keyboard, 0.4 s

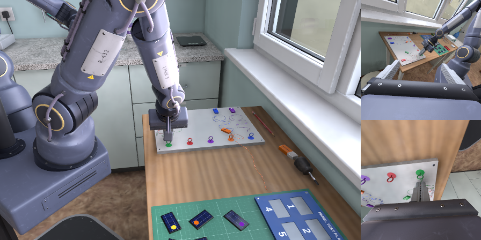R -40 479 726, -4 89 46, -99 1 -12, 1. L -277 250 960, 72 38 -59, -51 -29 -81, 110. Camera 500, 0 50 86, 100 0 0

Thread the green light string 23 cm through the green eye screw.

R> d3 r2 s11 x1
